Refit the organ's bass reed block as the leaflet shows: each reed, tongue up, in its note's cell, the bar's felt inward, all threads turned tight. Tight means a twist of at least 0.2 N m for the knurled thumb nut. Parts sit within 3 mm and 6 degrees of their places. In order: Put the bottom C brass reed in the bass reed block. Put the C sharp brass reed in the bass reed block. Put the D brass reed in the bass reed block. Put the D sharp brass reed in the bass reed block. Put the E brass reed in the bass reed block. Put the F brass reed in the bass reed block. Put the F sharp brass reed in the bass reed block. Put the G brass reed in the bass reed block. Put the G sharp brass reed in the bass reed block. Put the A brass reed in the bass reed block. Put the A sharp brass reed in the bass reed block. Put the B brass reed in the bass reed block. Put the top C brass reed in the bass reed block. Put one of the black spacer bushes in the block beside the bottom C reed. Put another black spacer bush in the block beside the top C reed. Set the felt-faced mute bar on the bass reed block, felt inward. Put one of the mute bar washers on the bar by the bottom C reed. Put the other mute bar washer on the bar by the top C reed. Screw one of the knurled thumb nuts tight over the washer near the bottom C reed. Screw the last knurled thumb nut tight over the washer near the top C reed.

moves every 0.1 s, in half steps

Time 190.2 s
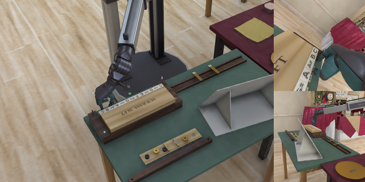C545 R441812539500600500407500462010t514527622i516568623m506536587r491531578l482532570e470757577

R494494513t501503500i500498500
R490486523t501504499i500497500r500500499
R488476526t501509498i501492499m500499497r500499497l501500498
R494472524t501514495i501486497m500498496r500499496l501499496
R506478521t500499501i500501500m500500501r499500500l500500501
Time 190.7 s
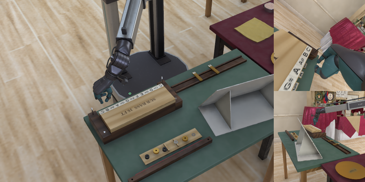C545 R439807545500600500408500462000t516538619i516557621m506535584r492531576l482531567e469753582

R521486522r500501502
R539490528r500501502l500501502
R555492537m500501501l500501501
R572494548
R583498554500498500500t500499500
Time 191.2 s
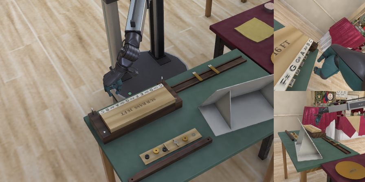C545 R453804555500600499408500462005t515531622i516565623m506536587r491532578l482532570e479750592

R590500556
R590502556502498499500
R591504553502496499500
R591506553
R591506553502498499500
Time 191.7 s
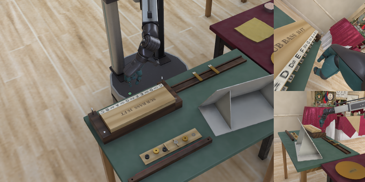C545 R478805571499600499409499460006t515530622i516565623m506536587r491532578l482532570e500750608

R593506552502498499500
R593506552502498499500
R591508553502498499500
R591508553501496497500
R593508552
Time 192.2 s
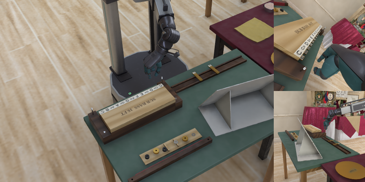C545 R502807586500600499410499457006t515530622i516565623m506536587r491532578l482532570e520751623

R593506552502498499500
R592506551502498499500
R592508551502496499500
R593508552
R592508551501498497500
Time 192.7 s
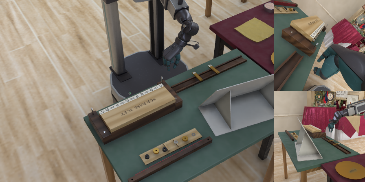C545 R527808600499600499411499455006t515530622i516565623m506536587r491532578l482532570e540752637

R591508549501498497500
R586508546502498499500
R581510540502498499500
R582512535
R588512535501498497500
